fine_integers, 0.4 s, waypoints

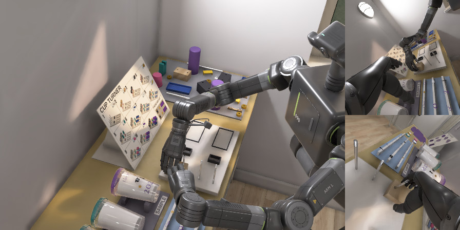R 522 -78 855, -1 -1 -100, 51 86 -1, 65, tips 16 7 125, 21 88 126, 4 87 126, -13 87 122, -28 88 109. L 570 180 1024, -3 -45 -89, 11 89 -45, 96, tips 15 12 123, 21 -106 124, 4 -106 125, -13 -107 122, -28 -104 102. Base. Camera 846 1007 2029, -20 -75 -63, -97 22 6
52212,-7788,85532,-8315,-30258,113,6543,1554,688,12480,2148,8775,12586,396,8686,12588,-1268,8720,12175,-2834,8796,10929,56999,17975,102426,-1864,-30484,7223,9600,1505,1200,12308,2108,-10566,12423,398,-10620,12530,-1253,-10691,12154,-2814,-10437,10222,0,0,0

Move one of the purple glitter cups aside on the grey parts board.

52218,-7749,86991,-8317,-30261,106,6629,1561,543,12472,2147,8722,12587,401,8778,12582,-1264,8805,12166,-2803,9034,10936,56975,17972,102441,-1864,-30491,7200,9600,1505,1200,12308,2108,-10565,12424,398,-10619,12530,-1253,-10690,12154,-2813,-10437,10222,8,1,3
